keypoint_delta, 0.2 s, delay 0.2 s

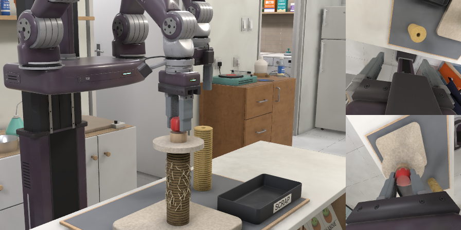R 15 234 1016, 1 100 1, -63 0 78, 35. L 77 200 1360, 0 100 0, -61 0 -79, 94. Base. Camera 508, 0 20 98, 100 0 0

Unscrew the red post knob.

R497500499512499544491500456 L499500500501500500501499500 B500500500
